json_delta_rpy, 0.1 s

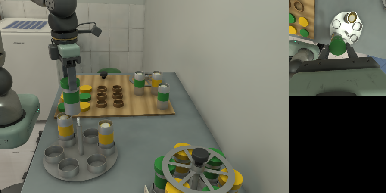R 355 -255 1085, 1 1 -100, 35 -94 0, 54. Base. Camera 466 -972 1414, 14 87 -47, 99 -13 5

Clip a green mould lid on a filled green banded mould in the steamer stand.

{"arm": {"position": {"x": -12.7, "y": -15.1, "z": -4.2}, "grip": 0.40}}
